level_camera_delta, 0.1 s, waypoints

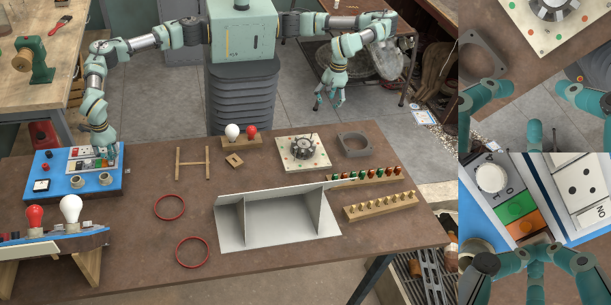R -442 1010 918, -1 100 -1, 76 1 65, 0, tips 0 -5 146, 6 4 146, -5 4 146. L 397 898 1118, 1 100 1, -100 1 -5, 50, tips 0 33 147, 29 -16 147, -28 -16 146. Base. Camera 1903, 0 73 68, 100 -1 0

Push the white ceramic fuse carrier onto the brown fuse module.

R545482514502457499552t500471501i526514501m474514501 L497499498500500499499t500500500i499500500m500500501 B500501500
